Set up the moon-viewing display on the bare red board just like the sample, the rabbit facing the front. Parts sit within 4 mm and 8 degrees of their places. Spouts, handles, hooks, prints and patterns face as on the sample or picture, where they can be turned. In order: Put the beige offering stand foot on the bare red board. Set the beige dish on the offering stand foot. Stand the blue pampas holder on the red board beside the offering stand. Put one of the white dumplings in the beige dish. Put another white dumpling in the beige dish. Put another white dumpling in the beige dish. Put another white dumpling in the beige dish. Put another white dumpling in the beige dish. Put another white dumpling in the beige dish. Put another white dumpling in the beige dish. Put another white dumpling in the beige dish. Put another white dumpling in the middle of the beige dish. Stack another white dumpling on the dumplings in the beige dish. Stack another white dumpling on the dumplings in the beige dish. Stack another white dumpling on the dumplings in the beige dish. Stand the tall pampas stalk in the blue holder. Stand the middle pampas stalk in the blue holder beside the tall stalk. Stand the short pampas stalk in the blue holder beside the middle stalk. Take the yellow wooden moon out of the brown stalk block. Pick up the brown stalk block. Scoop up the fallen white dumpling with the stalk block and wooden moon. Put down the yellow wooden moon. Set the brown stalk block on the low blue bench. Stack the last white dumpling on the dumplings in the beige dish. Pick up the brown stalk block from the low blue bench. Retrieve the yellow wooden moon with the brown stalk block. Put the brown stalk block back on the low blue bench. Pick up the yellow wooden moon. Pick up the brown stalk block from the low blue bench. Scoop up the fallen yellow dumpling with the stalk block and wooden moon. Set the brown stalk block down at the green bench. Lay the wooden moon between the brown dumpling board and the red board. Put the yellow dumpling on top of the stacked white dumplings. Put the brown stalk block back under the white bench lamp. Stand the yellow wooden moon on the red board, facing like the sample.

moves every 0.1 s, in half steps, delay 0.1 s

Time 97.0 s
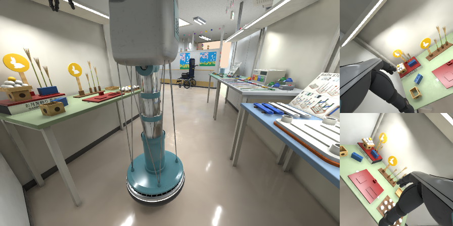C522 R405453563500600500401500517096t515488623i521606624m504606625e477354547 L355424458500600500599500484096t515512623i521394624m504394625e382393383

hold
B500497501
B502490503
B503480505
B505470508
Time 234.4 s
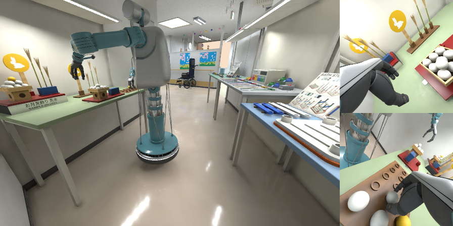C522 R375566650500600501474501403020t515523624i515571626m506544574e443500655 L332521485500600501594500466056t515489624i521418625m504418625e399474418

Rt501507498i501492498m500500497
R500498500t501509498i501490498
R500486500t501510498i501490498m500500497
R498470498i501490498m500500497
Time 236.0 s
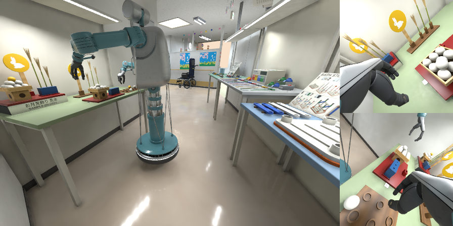C522 R362548608500600501456501410009t515529623i516564625m506543571e437503652 L332521484500600501594500466056t515489624i521418625m504418625e399474418

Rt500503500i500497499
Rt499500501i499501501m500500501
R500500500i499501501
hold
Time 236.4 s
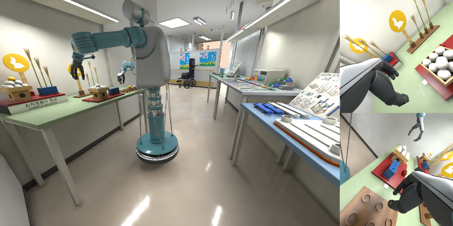C522 R362548608500600500455500410008t515530624i516563625m506543574e437504652 L332521485500600501594500466056t515489624i521418625m504418625e399474418

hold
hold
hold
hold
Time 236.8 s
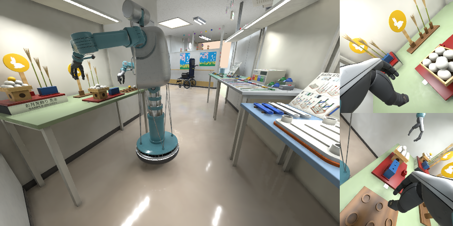C522 R362548608500600500455500410009t515530625i515564626m506543574e437504652 L332521484500600501594500466056t515489624i521418625m504418625e399474418

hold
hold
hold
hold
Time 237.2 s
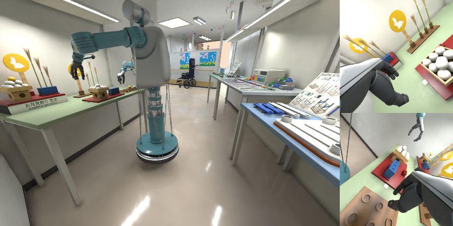C522 R362548608500600500455500410009t515530625i515564626m506543574e437504652 L332521484500600501594500466056t515489624i521418625m504418625e399474418

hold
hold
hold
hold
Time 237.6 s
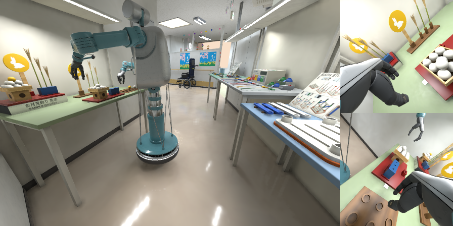C522 R362548608500600500455500410009t515530625i515564626m506543574e437504652 L332521485500600501594500466056t515489624i521418625m504418625e399474418

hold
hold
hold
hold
